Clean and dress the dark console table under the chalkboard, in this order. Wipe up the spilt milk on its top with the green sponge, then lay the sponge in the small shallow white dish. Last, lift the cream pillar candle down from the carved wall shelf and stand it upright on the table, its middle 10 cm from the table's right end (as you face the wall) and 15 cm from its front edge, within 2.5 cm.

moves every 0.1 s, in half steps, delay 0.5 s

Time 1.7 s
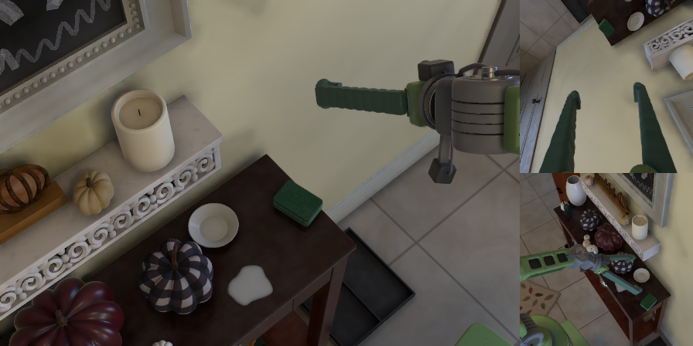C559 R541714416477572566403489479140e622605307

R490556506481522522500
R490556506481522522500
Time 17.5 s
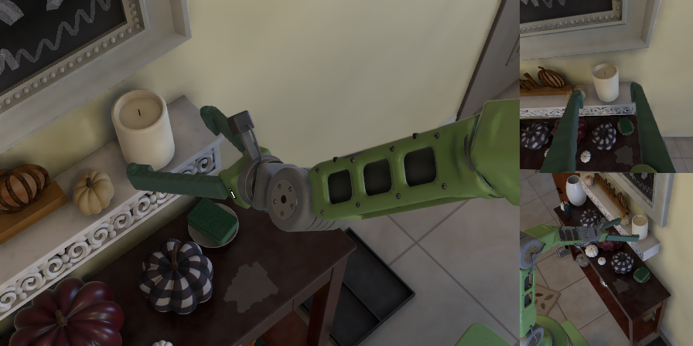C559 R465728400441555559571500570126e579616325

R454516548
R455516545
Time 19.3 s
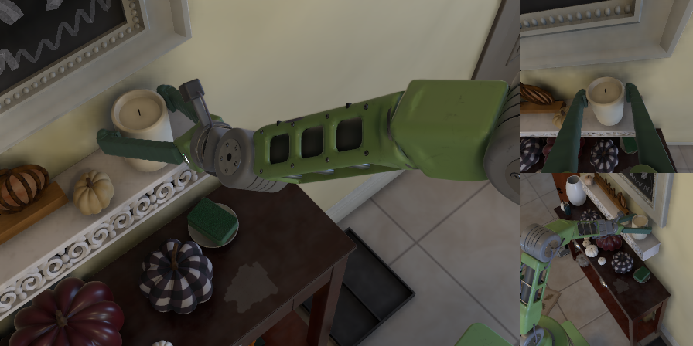C559 R449734417441555559571500570094e564627335

hold
R503490497
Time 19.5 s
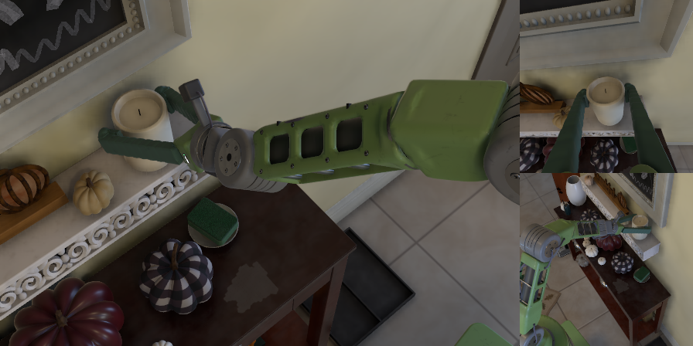C559 R449734417441555559571500570094e564627335

R507480491
R518474480
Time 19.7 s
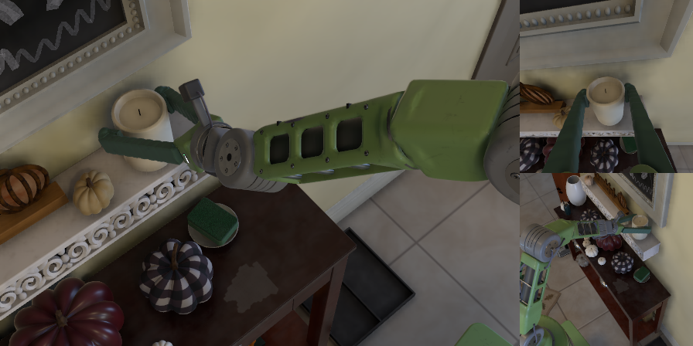C559 R449734417441555559571500570093e564627335

R527480470
R525484471
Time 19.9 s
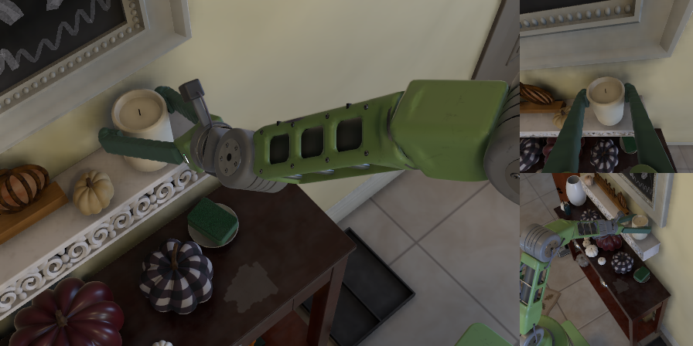C559 R449734417441555559571500570093e564627335

R519492478
hold
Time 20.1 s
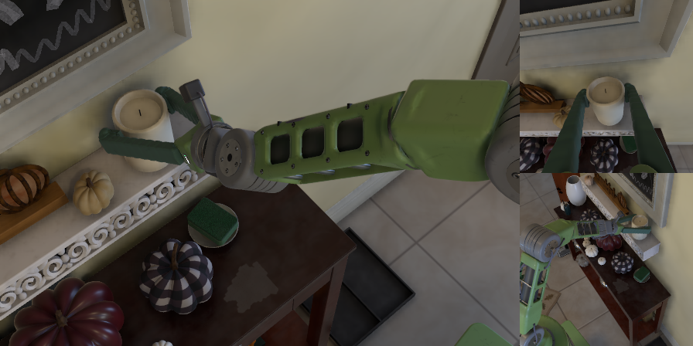C559 R449732416441555559571500571093e565625334

R503498497
hold
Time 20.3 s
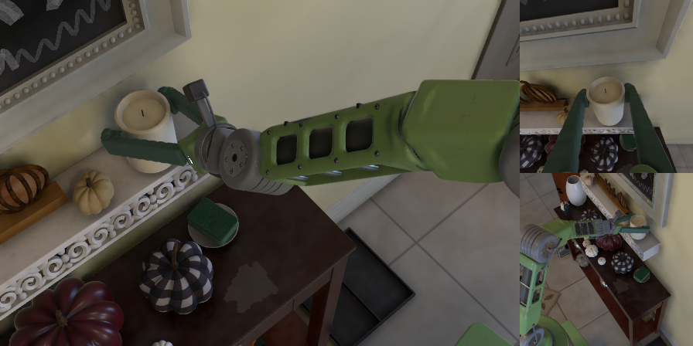C559 R452730413441555559571500571093e568623332

R502496499
hold
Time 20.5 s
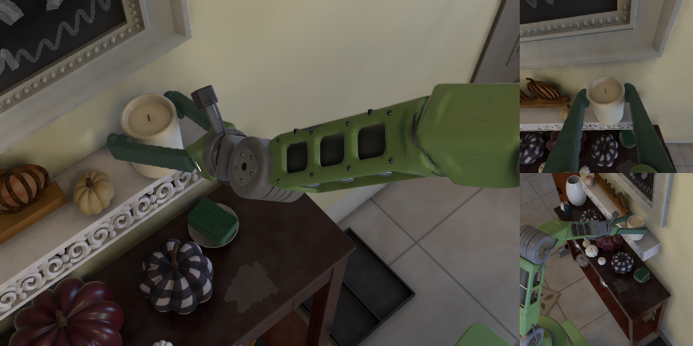C559 R454729410441555559571500570093e570621331

hold
R515496488
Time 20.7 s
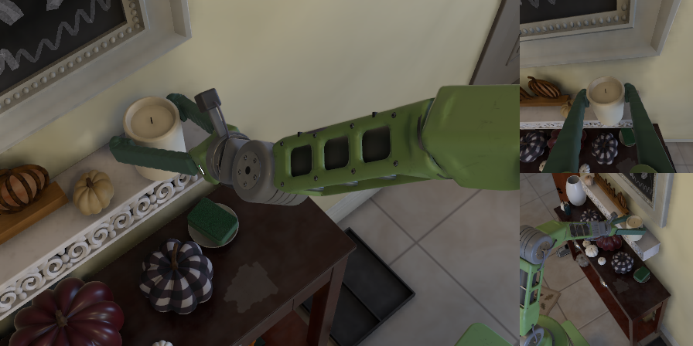C559 R455730410441555559571500570093e570621331

R530496473
R552494457
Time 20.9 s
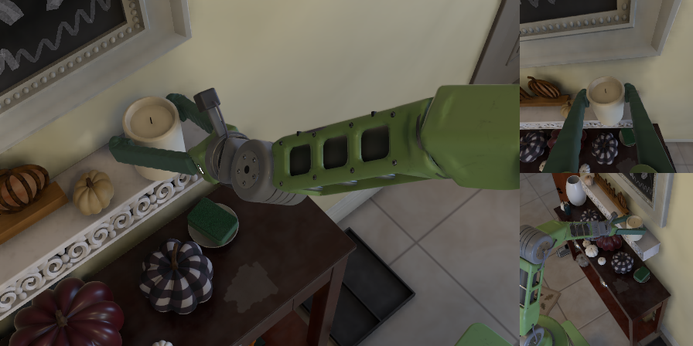C559 R455730410441555559571500570093e570621331

R566498449
R576510454
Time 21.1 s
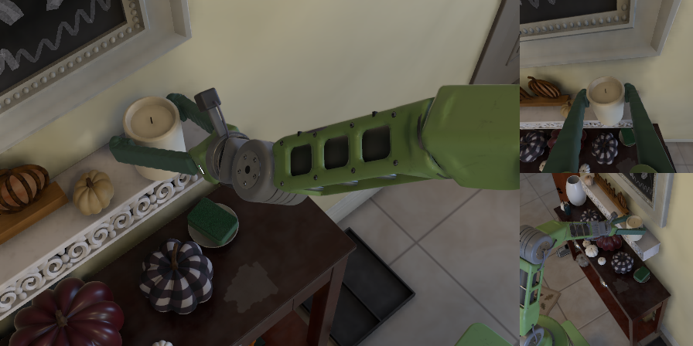C559 R455730410441555559571500570093e570621331

R579528465
R568554493
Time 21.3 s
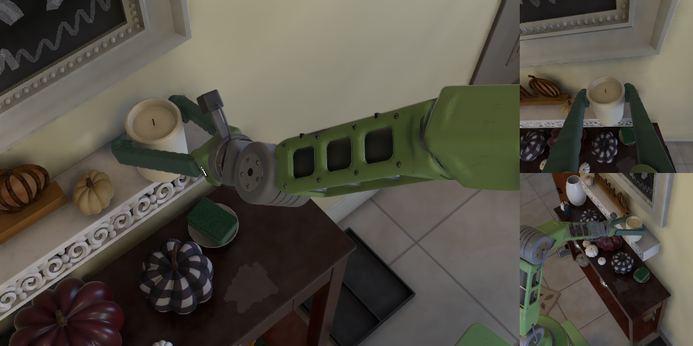C559 R458729407441555559571500571093e572620329

R559574520
R551588538
